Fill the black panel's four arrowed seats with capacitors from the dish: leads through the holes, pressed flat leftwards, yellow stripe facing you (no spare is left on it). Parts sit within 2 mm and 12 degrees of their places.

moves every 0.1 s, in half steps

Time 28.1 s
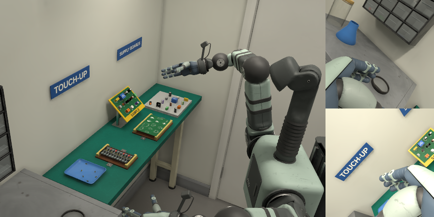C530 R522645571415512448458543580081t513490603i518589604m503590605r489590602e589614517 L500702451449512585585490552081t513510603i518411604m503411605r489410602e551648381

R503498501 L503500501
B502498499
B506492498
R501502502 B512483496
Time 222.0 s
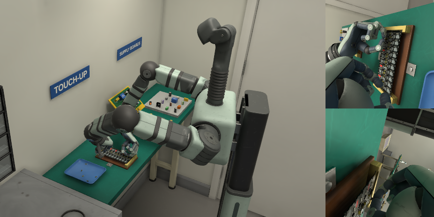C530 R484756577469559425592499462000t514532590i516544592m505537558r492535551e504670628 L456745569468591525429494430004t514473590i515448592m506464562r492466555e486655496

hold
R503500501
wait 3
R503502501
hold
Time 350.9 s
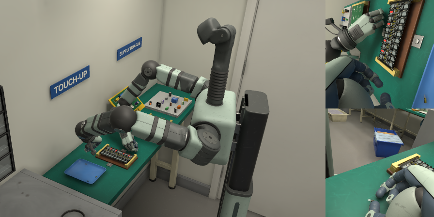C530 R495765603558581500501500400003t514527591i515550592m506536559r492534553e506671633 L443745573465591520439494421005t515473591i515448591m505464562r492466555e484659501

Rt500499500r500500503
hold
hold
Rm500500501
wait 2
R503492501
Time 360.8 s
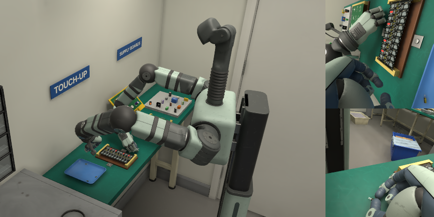C530 R495765603557581512520500402000t514532591i516547592m505536562r492534555e504673628 L443745573465591520439494421005t515473591i515448591m505464562r492466555e484659501

Rt500503500i500496499
Rt500499500i500499500
Rt501502498i501497498m500500499r500500499
Ri501497498m500500498r500500498
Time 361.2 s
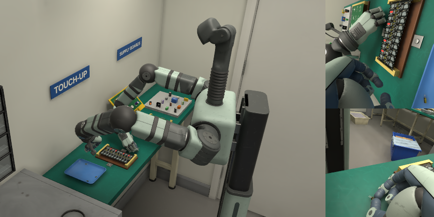C530 R495765603557581512520500402000t514532591i516544592m505536562r492534555e504673628 L443745573465591520439494421005t515473591i515448591m505464562r492466555e484659501

Ri500497498m500500497
Rr500500498
R502498499m500500497r500500498
R502494499r500500498
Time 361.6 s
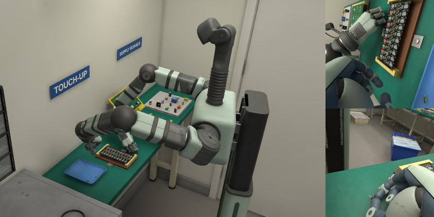C530 R495765603557581512520500402000t515532591i516544592m505536559r492534553e504673628 L443745573465591520439494421005t515473591i515448591m505464562r492466555e484659501

R502488499
R502482499
R502482499m500501499r500501499
hold
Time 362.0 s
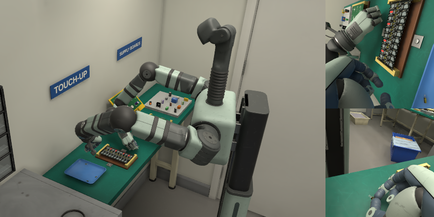C530 R494762603557581512520500402000t515532591i516544592m505537557r492534551e504671628 L443745573465591520439494421005t515473591i515448591m505464562r492466555e484659501

hold
hold
R501486497499498506500
R497474495498494511500
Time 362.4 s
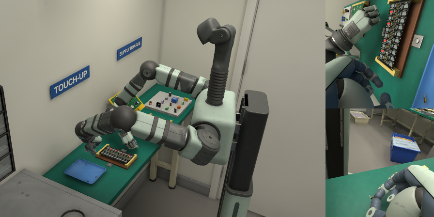C530 R494760603555583512521500402000t515532591i516544592m505537556r492535551e504669627 L443745573465591520439494421005t515473591i515448591m505464562r492466555e484659501

R494470492496488519500
R491474489493486526500
R488476486491484530500
R487476487489484531500
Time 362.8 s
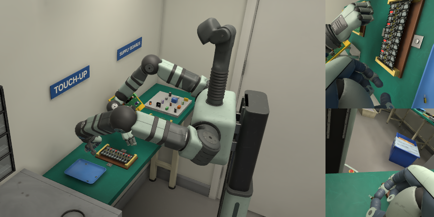C530 R491755600536592512532500405000t515532591i516544592m505537556r492535551e506659621 L443745572465591520439494421005t515473591i515448591m505464562r492466555e484659501

R488478489489484531500
R488480489488484529500
R488482489487484531500
R488484489487484531500
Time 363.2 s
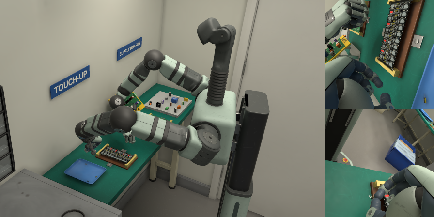C530 R487751598513599506543500410000t515532591i516544592m505537556r492535551e508651616 L443745572465591520439494421005t515473591i515448591m505464562r492466555e484659501

R488488489487484531500
R488494489486484529500
R488498489484484527500
R486498490483484528500
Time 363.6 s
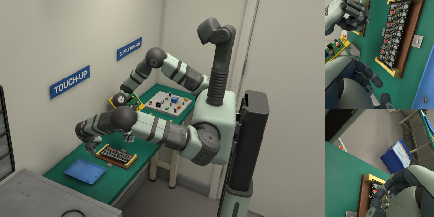C530 R483750595491599495554501416000t515532591i516544592m505537556r492535551e510648614 L443745572465591520439494421005t515473591i515448591m505464562r492466555e484659501

R487498492482484527500
R487500492482484527500
R488502489482484527500
R488500489481484525500
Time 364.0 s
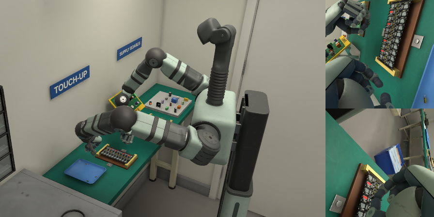C530 R479750592473594479563501422000t515532591i516544592m505537556r492535551e510649615 L443745573465591520439494421005t515473591i515448591m505464562r492466555e484659501

R487502492481484525500
R486504493478484524500
R484506491478484524500
R486506490477484523500
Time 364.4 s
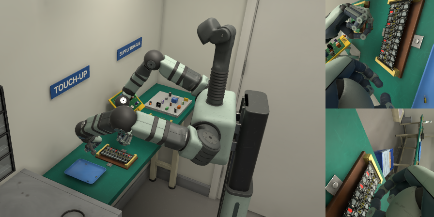C530 R475751590460583461572502430000t515532591i516544592m505537556r492535551e508653621 L443745573465591520439494421005t515473591i515448591m505464562r492466555e484659501

R486508490477484523500
R486508490477484523500
R485506488476484521500
R486506490474484519500t499503498
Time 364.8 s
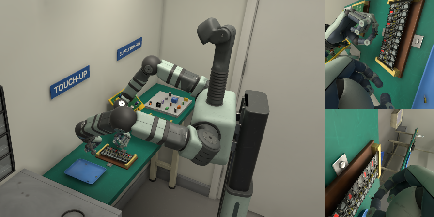C530 R471752587454569444578502438000t515532591i516544592m505537556r492535551e506663627 L443745573465591520439494421005t515473591i515448591m505464562r492466555e484659501

R486506490474484519500
R487508492476484518500e501568545
R491514494482488512500e506562537
R495520496490494507500e503552522
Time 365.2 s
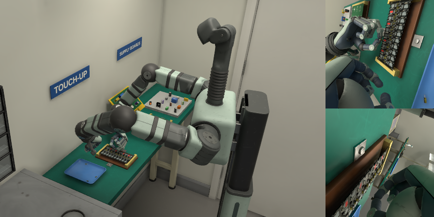C530 R468754585454551428585502447000t514532590i516544592m505537556r492535551e506676635 L443745573465591520439494421005t515473591i515448591m505464562r492466555e484659501

R499514496e500530507
R501506497e499516503
Re502508506 L503498498
hold
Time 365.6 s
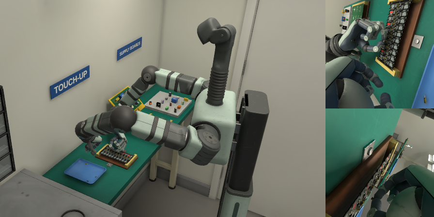C530 R467756585454550427585502447000t514532590i516544592m505537556r492535551e506679636 L443744573465591520439494421005t515473591i515448591m505464562r492466555e484659501

R504498499
hold
L502498499
R502500499
hold
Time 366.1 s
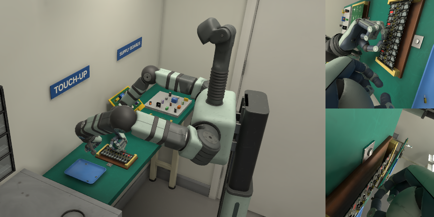C530 R467756585453551427585502447000t514532590i516544592m505537556r492535551e506679637 L443744573465591520439494421005t515473591i515448591m505464562r492466555e484659501

R503498498
R503494498
hold
hold
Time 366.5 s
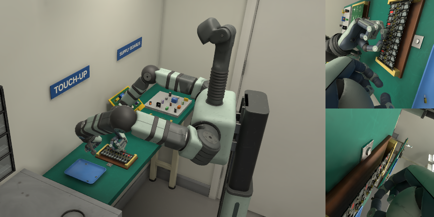C530 R467755585453551427585502447000t514532590i516544592m505537556r492535551e506678637 L443744573465591520439494421005t515473591i515448591m505464562r492466555e484659501

hold
R503500501
R503502501
R503502498
hold
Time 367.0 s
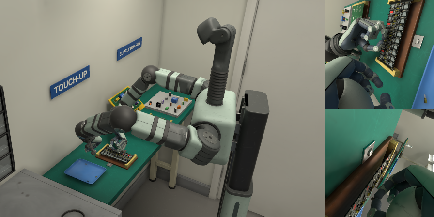C530 R468756585453550427585502447000t514532590i516544592m505537556r492535551e506679637 L443744573465591520439494421005t515473591i515448591m505464562r492466555e484659501

R503500498
R503500501
hold
R502500499
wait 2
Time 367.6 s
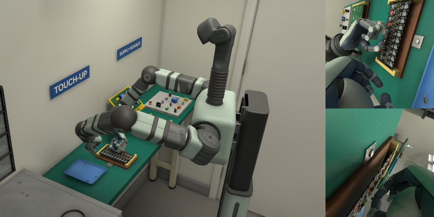C530 R467756585453551427585502447000t514532590i516544592m505537556r492535551e506679637 L443744573465591520439494421005t515473591i515448591m505464562r492466555e484659501

hold
hold
R503500501
hold
hold
R503500498
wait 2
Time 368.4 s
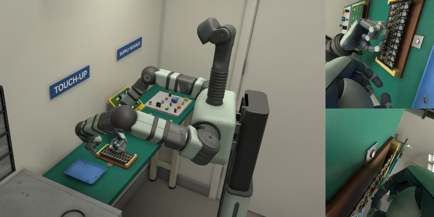C530 R467757585453551427585502447000t514532590i516544592m505537556r492535551e506680637 L443744573465591520439494421005t515473591i515448591m505464562r492466555e484659501

hold
R502498499
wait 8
Rt501503499i501496498
hold
hold
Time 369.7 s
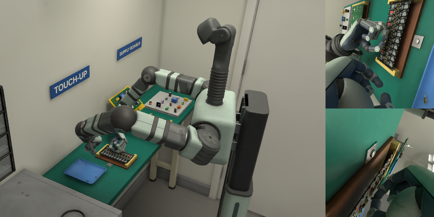C530 R467757585453551427585502447000t514532591i516544592m505537556r492535551e506680637 L443744573465591520439494421005t515473591i515448591m505464562r492466555e484659501

hold
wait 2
R503500501
hold
hold
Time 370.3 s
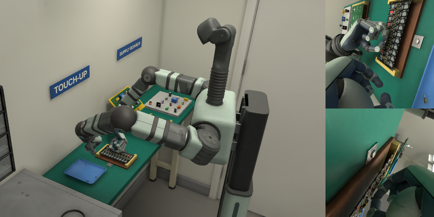C530 R467757585453550427585502447000t514532591i516544592m505537556r492535551e506680637 L443744573465591520439494421005t515473591i515448591m505464562r492466555e484659501

hold
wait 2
R503498498
hold
hold
